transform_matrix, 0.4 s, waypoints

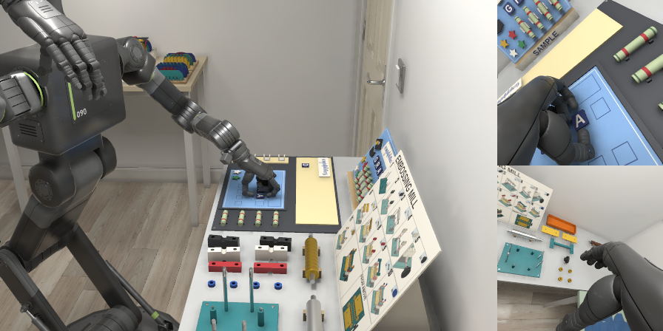R 425 -408 548, -1 0 -100, 100 0 -1, 96, tips 15 -12 123, 21 106 124, 4 106 125, -13 107 122, -28 104 102. L 433 262 -4, -1 0 -100, -94 -35 1, 19, tips 17 -23 106, 17 -71 107, 6 -43 73, -10 -40 64, -21 -39 58. Base. Camera 1080 -1048 818, -42 80 -44, 89 45 -2
right matrix: -0.002 1.000 -0.006 0.425 1.000 0.002 0.001 -0.408 0.001 -0.006 -1.000 0.548; gripper: 0.096; thumb: 0.015 -0.012 0.123; index: 0.021 0.106 0.124; middle: 0.004 0.106 0.125; ring: -0.013 0.107 0.122; little: -0.028 0.104 0.102
left matrix: 0.354 -0.935 -0.007 0.433 -0.935 -0.354 0.000 0.262 -0.002 0.006 -1.000 -0.004; gripper: 0.019; thumb: 0.017 -0.023 0.106; index: 0.017 -0.071 0.107; middle: 0.006 -0.043 0.073; ring: -0.010 -0.040 0.064; little: -0.021 -0.039 0.058
base: 0.000 0.000 0.000

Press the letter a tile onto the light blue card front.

left matrix: 0.355 -0.935 -0.006 0.448 -0.935 -0.355 0.000 0.267 -0.002 0.005 -1.000 0.005; thumb: 0.017 -0.024 0.106; index: 0.017 -0.071 0.108; middle: 0.006 -0.044 0.074; ring: -0.010 -0.040 0.066; little: -0.021 -0.039 0.060
